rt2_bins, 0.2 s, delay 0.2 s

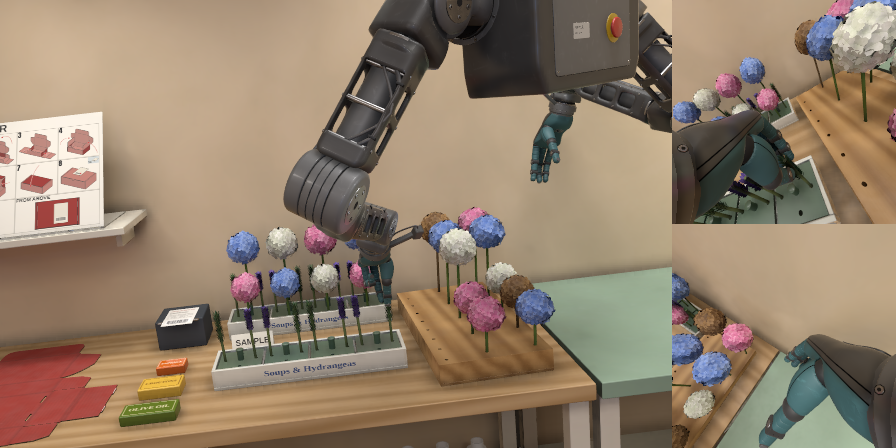R 250 -395 340, -25 49 -84, 77 -43 -48, 96, tips 15 -12 123, 21 106 124, 4 106 125, -13 107 122. L 350 98 142, -1 -8 -100, -84 54 -3, 8, tips 15 -32 124, 24 -57 126, 6 -54 125, -10 -41 62. Base. Camera -634 1067 617, 74 -64 -21, -67 -74 -11

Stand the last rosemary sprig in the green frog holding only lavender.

0 128 128 128 128 128 128 0 128 128 128 128 128 128 128 128 128 128 128 128 128 128 128 128 128 128 226 128 132 128 128 125 128 128 126 128 128 128 128 128 128 128
